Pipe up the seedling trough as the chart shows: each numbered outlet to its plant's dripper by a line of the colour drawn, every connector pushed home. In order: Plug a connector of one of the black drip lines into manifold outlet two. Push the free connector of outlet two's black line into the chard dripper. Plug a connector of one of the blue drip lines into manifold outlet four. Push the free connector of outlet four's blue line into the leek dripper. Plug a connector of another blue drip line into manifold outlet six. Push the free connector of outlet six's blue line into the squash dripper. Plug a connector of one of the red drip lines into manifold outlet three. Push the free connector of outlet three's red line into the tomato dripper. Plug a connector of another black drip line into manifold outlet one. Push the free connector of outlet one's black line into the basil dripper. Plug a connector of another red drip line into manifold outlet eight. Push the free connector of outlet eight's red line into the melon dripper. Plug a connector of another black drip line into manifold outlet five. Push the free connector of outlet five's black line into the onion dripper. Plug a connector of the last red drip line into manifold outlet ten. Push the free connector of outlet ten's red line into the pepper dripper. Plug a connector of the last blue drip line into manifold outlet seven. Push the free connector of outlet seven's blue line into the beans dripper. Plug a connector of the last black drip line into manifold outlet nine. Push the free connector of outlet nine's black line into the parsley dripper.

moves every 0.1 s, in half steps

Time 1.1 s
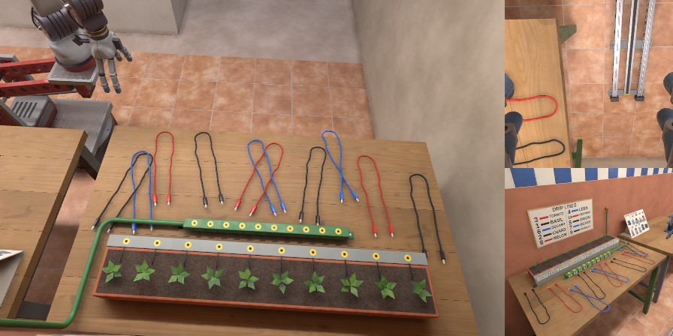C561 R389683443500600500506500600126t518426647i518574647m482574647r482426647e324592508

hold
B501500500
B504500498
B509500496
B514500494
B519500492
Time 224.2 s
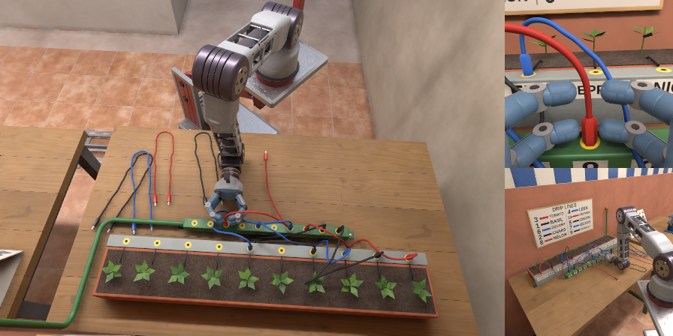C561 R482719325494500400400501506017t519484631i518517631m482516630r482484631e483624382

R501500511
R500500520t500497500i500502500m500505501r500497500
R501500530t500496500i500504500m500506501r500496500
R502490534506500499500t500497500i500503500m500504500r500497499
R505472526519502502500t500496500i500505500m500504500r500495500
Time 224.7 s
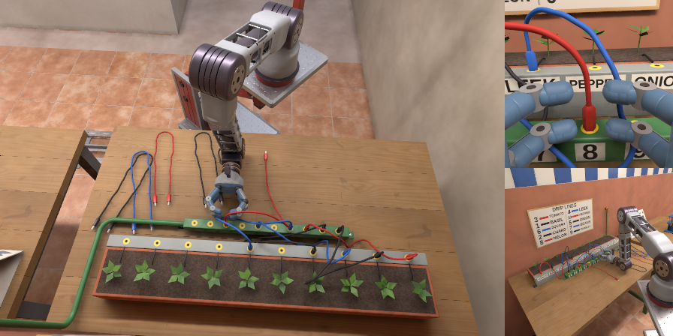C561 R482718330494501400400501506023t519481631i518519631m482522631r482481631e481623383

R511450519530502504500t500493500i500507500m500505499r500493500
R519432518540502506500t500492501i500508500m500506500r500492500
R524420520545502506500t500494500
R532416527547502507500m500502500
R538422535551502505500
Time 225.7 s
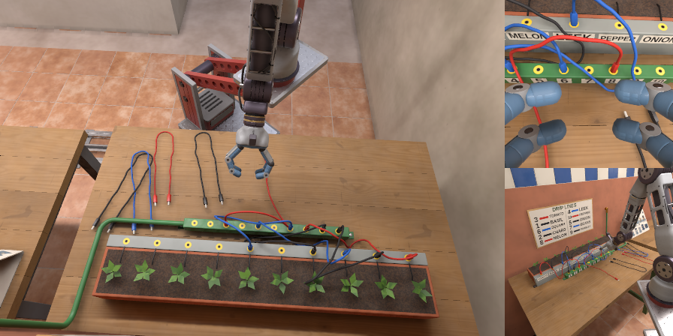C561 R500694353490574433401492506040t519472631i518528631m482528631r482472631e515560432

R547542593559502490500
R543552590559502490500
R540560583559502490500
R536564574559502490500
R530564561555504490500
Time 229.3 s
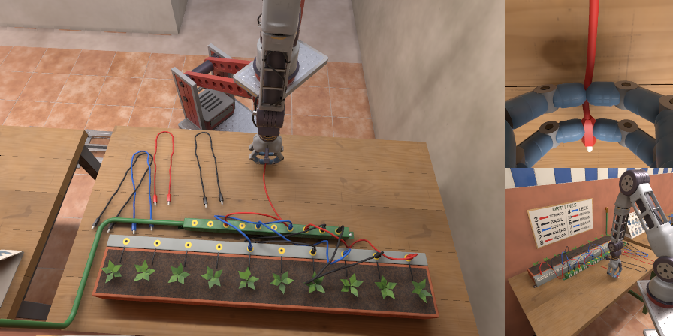C561 R514729387500600501400500505000t518491628i518505628m482510631r482489631e517574409

R499474487494500501500
R496444473484500503500
R498410453473498504500
R499386436464498503500
R501378425460498503500
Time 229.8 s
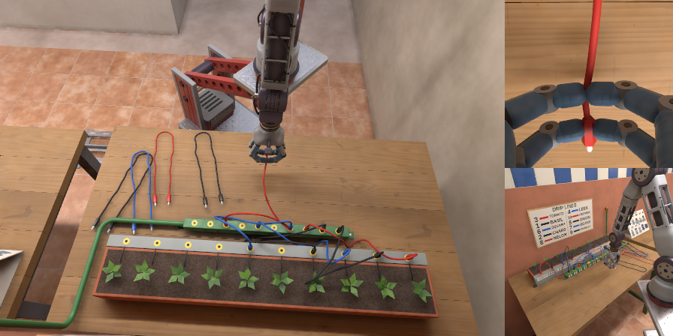C561 R513709375497598480400498504000t518491629i518505628m482510631r482489631e519563426

R503380420456498505500
R506386416452498505500
R507392415448500502500t501517488
R508398411445500501500
R510402405444500502500
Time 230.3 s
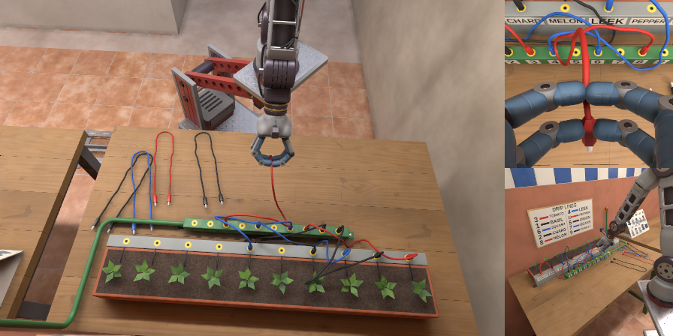C561 R514680352495580440400497504000t519491630i518505628m482510631r482489631e522555447

R511410400441500501500i500476481
R512418398438500500500i500475480r500532475
R514432392438498500500
R516448387436500499500
R518470380433500498500
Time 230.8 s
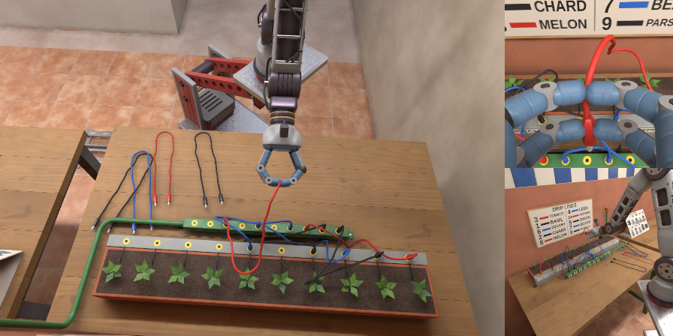C561 R518661324495539408400500505000t519491630i518505629m482510631r482489631e523557439

R518506386436500499500m500469475
R518546399443502500500
R517582417452502500500t499518486
R515618441463502501500
R510644465474502501500
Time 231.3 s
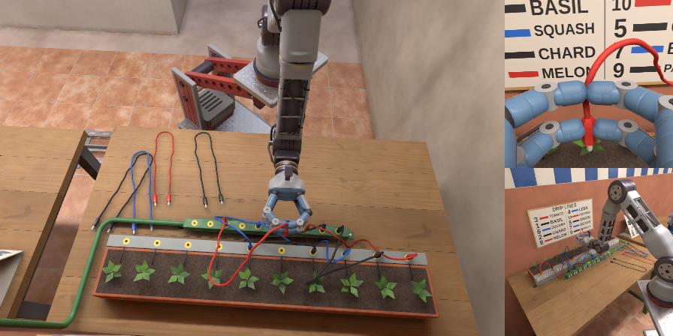C561 R522677302494499400400502506000t519492630i518505629m482510631r482489631e525583398

R509646485489500501500
R505626498501500502500i500474479
R502586504507500501500
R501556502
R501526502i500474478
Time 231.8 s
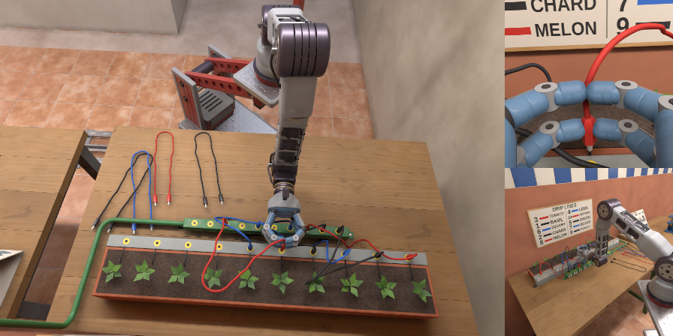C561 R522701302494499400400501506000t519492630i518505629m482510631r482489631e526606380

hold
hold
hold
hold
hold
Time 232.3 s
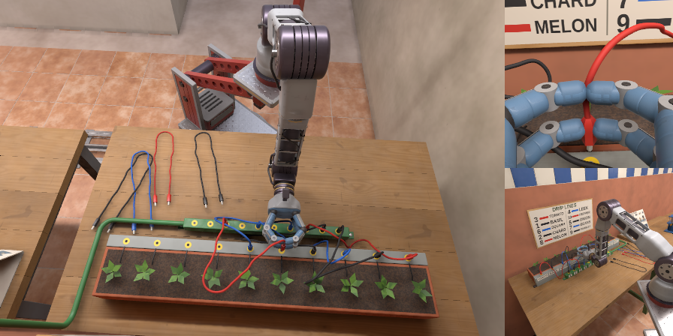C561 R523701302494499400400501506000t519492630i518505629m482510631r482489631e526607380

hold
hold
R500504500
R501510497
R501514497
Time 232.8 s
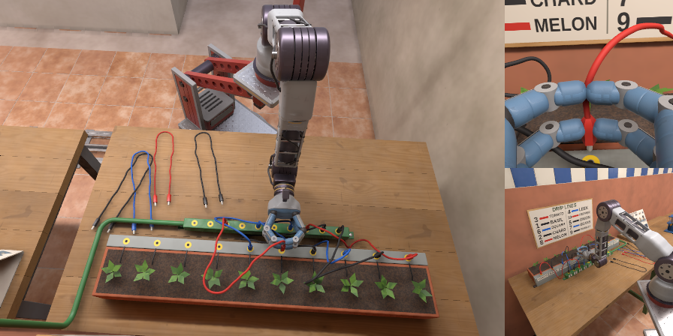C561 R523702302494499400400501506000t519492630i518505629m482510631r482489631e526608379

R500514500
R499510503
R500508504
R500504504
hold
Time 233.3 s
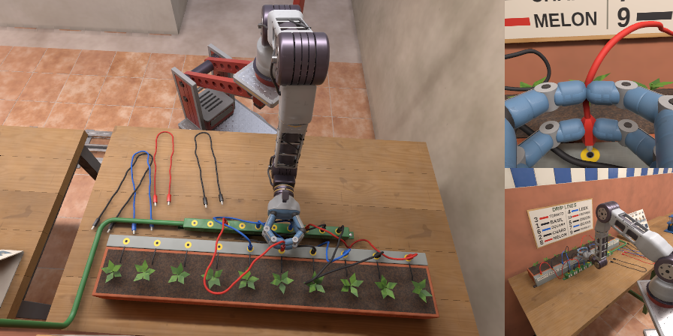C561 R523704302494499400400502506000t519492630i518505629m482510631r482489631e526610378

hold
hold
R500502504503500501500
R501504506
R500506504
R500508500
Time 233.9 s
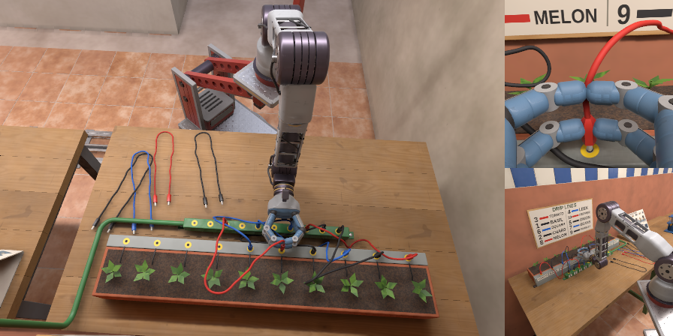C561 R523705303494500400400501506000t519492630i518505629m482510631r482489631e526610379

R498508496
R500510496
R501510497
R501512502r500533474
R501518502
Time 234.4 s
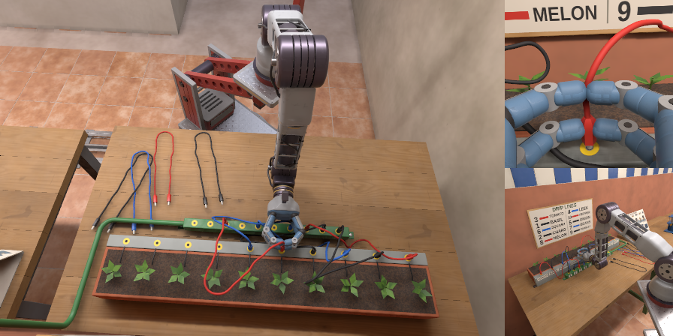C561 R523706302494500400400501506000t519492630i518505629m482510631r482489632e526612378

R501524502m500468474
R499528503
R500530504
R500528504
hold
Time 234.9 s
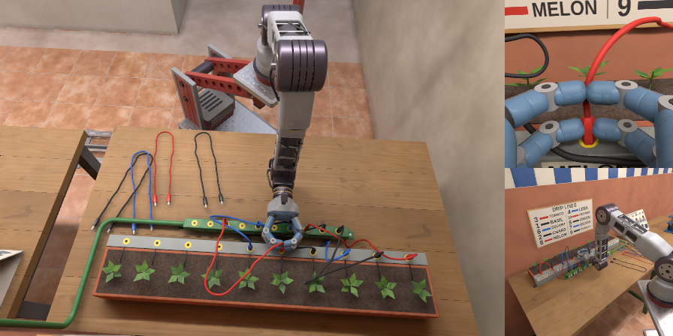C561 R523709302494500400400502506000t519492630i518505629m482510632r482488632e526614377

R502514504r500533473
R501506502
R501502502
R501500502
hold
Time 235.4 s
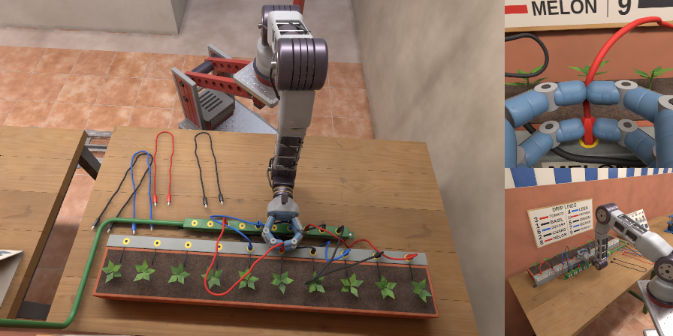C561 R523709302494502400400501506000t519492630i518505629m482510632r482489632e526613377

hold
Rt500516487i500476481m500471477r500531476
Rt500508493i500488491m500483487r500519487
Rt500497499i500504500m500499497r500502497
R500502500t499493501i500510502m500506499r500496499
Rt499493501i500511501m500506499r500495499
Rm500506500
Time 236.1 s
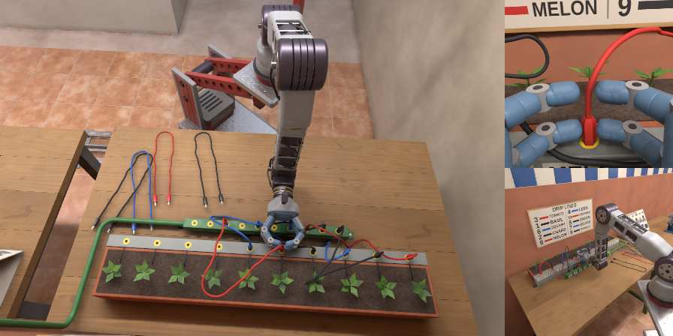C561 R523708302494501400400501506014t518485631i518515631m482515630r482485631e526613377

Ri500503500m500504500r500497499
Rm500503500
R500504504r500498500
R501504513
R502502523t500497500i500503500m500505500r500495500
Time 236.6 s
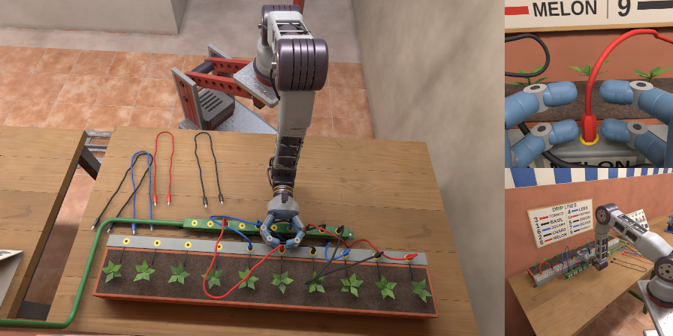C561 R523709304494501400400501506017t518484631i518516631m482518630r482483630e526613377

R502500532t500496500i500504500m500506500r500494500
R500494544
R501490555t500495500i500505500m500508500r500493500
R502482576t500492500i500508500m500511499r500494500
R505474603m500512499
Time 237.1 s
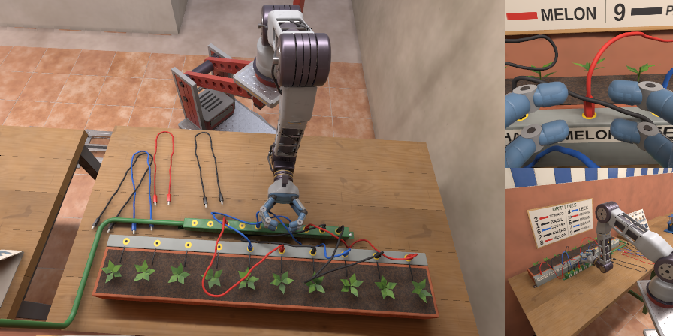C561 R524706318494500400400501506034t518475631i518524631m482528630r482474630e527611378

R505472603507500515500i500505500
R502474572519498537500m500505500
R496478539529496559500
R490486522533492568500m500496501
R484492518536490569500m500494501
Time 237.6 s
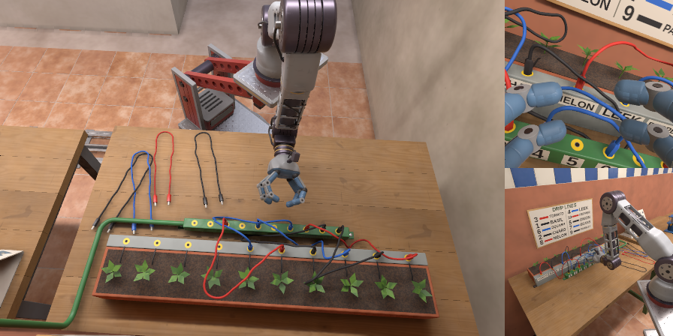C561 R523701332494519402408460498040t518472631i518528631m482532630r482472630e528596387

R480498518536486569500
R477500517536482569500
R474504516536480569500
R473506517535476567500
R471510518536472565500
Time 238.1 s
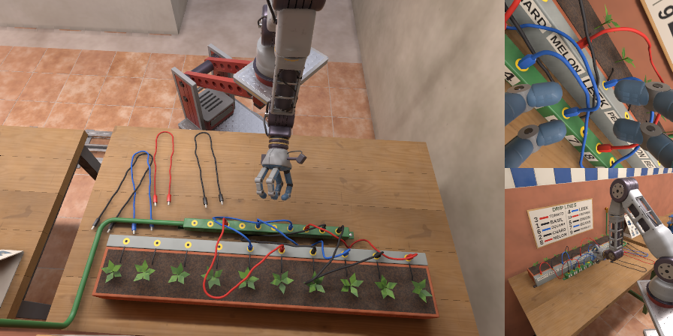C561 R517703337491544411449421466040t518472631i518528631m482528631r482472630e523581400

R467510519537470562500
R465510520539468561500
R463510521538464559500
R461512520538460555500
R459514521539456552500
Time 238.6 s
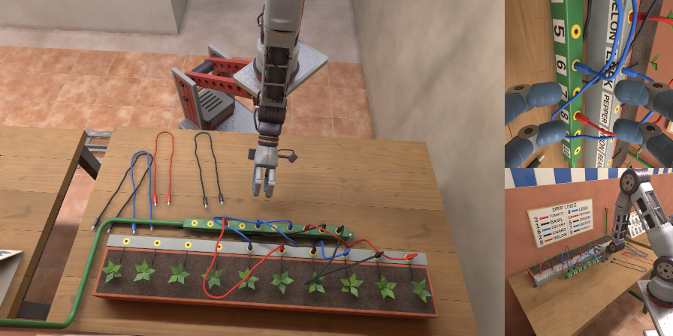C561 R507706343488566426508426433040t518472631i518528631m482528631r482472630e518572410

R457514522540454550500
R455512523541452547500
R455512523541450543500
R455510523540446539500
R453512522541444536500
